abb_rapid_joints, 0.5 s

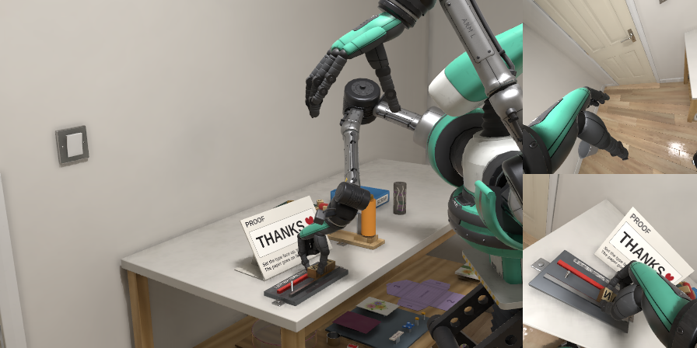R joints -56 146 50 128 63 -82 136, 426 -145 41, 0 0 -100, 77 -64 0, 12, tips 16 26 124, 16 62 126, 6 45 63, -10 42 56, -22 42 51. L joints 143 66 -72 91 94 -115 27, 379 356 510, 1 0 -100, -100 0 -1, 96, tips 15 12 123, 21 -106 124, 4 -106 125, -13 -107 122, -28 -104 102. Torso joints 246. Base. Camera 479 1275 652, 4 -97 -25, -100 -3 -4
T_ROB_R: MoveAbsJ [-56.5,146.4,49.5,127.8,63.4,-81.9,135.8], vmax, fine, tool0;
T_ROB_R: g_MoveTo 11.9;
T_ROB_R: Set_thumb [15.6,26.4,124.4];
T_ROB_R: Set_index [16.1,61.8,125.9];
T_ROB_R: Set_middle [6.4,44.9,63.0];
T_ROB_R: Set_ring [-9.7,42.1,56.0];
T_ROB_R: Set_little [-21.9,42.1,50.6];
T_ROB_L: MoveAbsJ [142.8,66.3,-72.2,91.4,94.4,-115.3,26.5], vmax, fine, tool0;
T_ROB_L: g_MoveTo 96.0;
T_ROB_L: Set_thumb [15.1,12.0,123.1];
T_ROB_L: Set_index [21.1,-105.7,124.2];
T_ROB_L: Set_middle [4.0,-106.2,125.3];
T_ROB_L: Set_ring [-12.5,-106.9,121.5];
T_ROB_L: Set_little [-28.1,-104.4,102.2];
Set_torso [246.1];
Set_base [0.0,0.0,0.0];

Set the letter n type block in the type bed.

T_ROB_R: MoveAbsJ [-56.8,146.0,48.7,128.4,62.4,-81.7,136.4], vmax, fine, tool0;
T_ROB_R: g_MoveTo 12.5;
T_ROB_R: Set_thumb [15.7,25.3,124.4];
T_ROB_R: Set_index [16.1,62.8,125.9];
T_ROB_R: Set_middle [6.4,45.0,63.0];
T_ROB_R: Set_ring [-10.0,41.5,56.6];
T_ROB_R: Set_little [-21.6,42.1,50.5];
